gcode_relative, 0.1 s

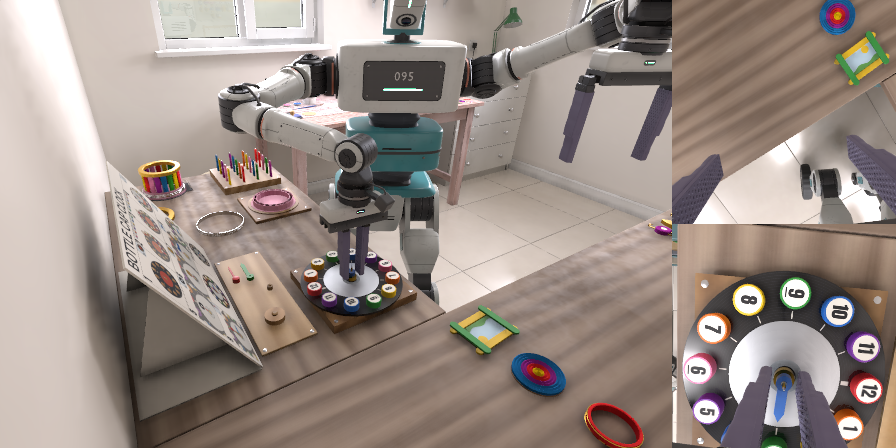R 505 -138 50, 0 0 -100, 44 -90 0, 26. L 521 301 316, 0 0 -100, 9 -100 0, 128. Base. Camera 1171 -182 537, -87 1 -49, 1 100 1

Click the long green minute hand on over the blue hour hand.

T1 G91 G1 X0.0 Y0.0 Z4.4
